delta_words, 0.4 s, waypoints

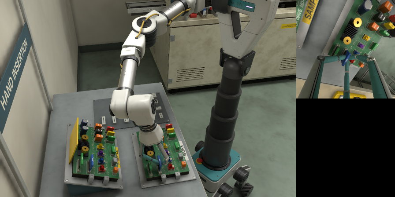R 36 826 670, 20 98 6, 96 -21 17, 2, tips 0 -5 197, 4 7 195, -4 8 195. Base. Camera 892, 0 61 79, 100 1 0

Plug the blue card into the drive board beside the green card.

R left 1 down 12 away 1 tipaway 0 open 19t500522491i484480490m516480490 B500500500
